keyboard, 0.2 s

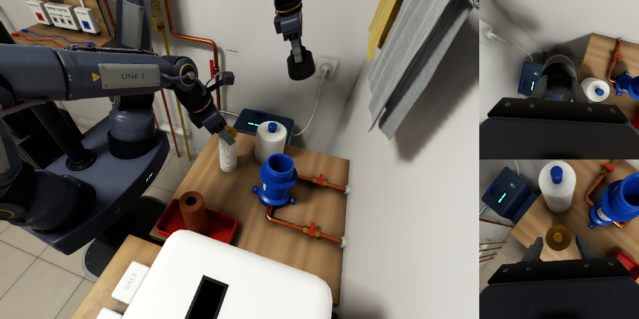R -34 460 507, 42 89 19, 41 0 -91, 66. L 178 327 708, 37 93 4, -16 10 -98, 43. Camera 615, 1 75 66, 100 -2 0

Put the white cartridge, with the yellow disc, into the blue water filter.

R> d6 f12 w3 x1 L> x13
